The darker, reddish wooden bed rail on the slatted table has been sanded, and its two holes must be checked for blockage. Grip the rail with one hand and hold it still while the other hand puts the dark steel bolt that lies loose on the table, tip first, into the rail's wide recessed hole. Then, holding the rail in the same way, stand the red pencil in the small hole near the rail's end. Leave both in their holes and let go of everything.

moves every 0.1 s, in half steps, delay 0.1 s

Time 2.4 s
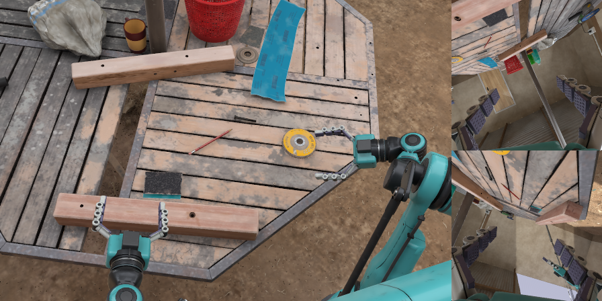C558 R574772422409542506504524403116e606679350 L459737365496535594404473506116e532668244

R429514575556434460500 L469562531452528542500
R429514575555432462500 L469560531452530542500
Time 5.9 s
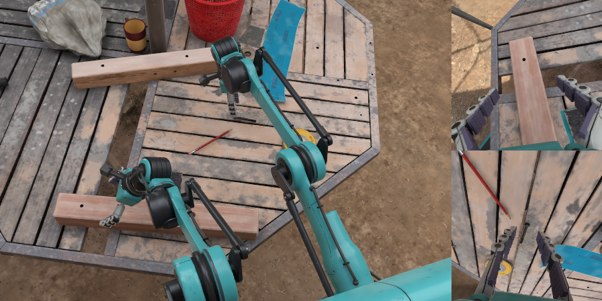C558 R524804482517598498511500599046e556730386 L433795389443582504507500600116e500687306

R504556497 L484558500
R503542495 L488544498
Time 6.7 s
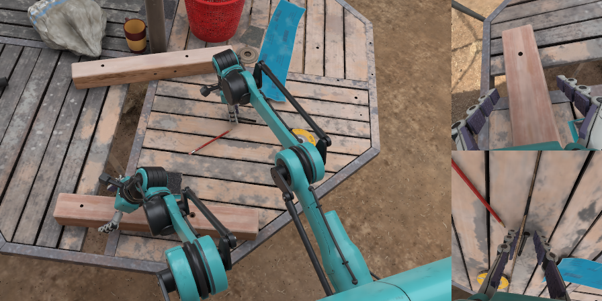C558 R524814482517599499511499599032e556732386 L430806390443582504507500600116e497692311

R501498498500500500468 L499496497500500500460
L499496497500500500460
L499496497500500500460
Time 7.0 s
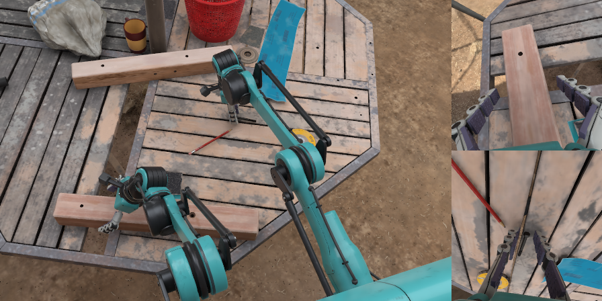C558 R524814482517599498511500599031e556733387 L430805390443582504507500600112e497692311

L501498498500500500460
L501498498500500500479
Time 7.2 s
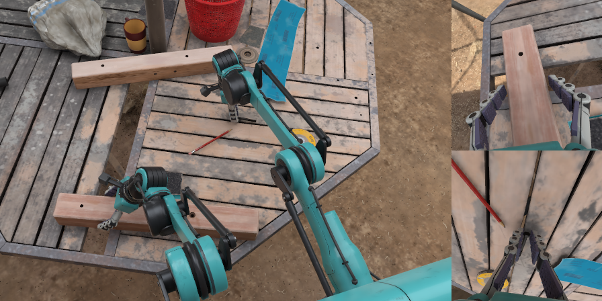C558 R524814482517599498511500599014e556733387 L430805390443582504507500600080e497692311

hold
hold
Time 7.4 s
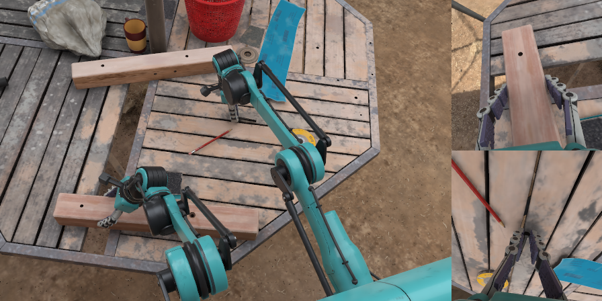C558 R524814482517599498511500599014e556733387 L430805390443582504507500600075e497692311

hold
R494472483492496510500
R486446463487490520500
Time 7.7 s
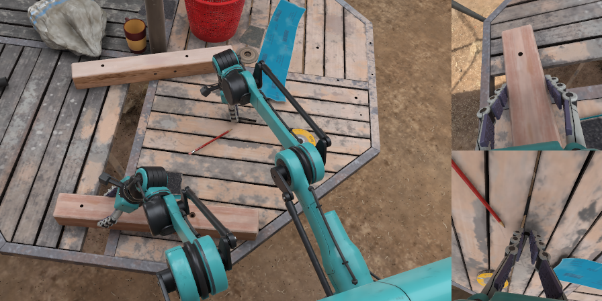C558 R524814482517599498511500599014e556733387 L430805390443582504507500600074e497692311

R477418435480482532500
R468406409477478542500
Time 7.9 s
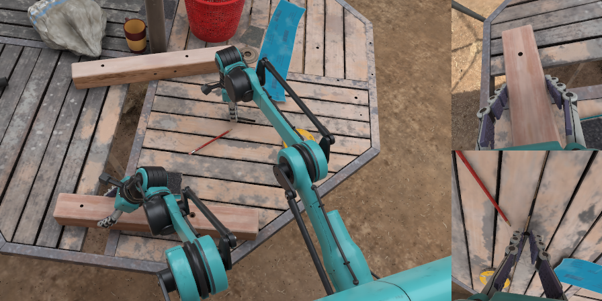C558 R523810479510599494508505600014e557729386 L430805390443582504507500600074e497692311

R461404389476474548500
R457406378476472553500
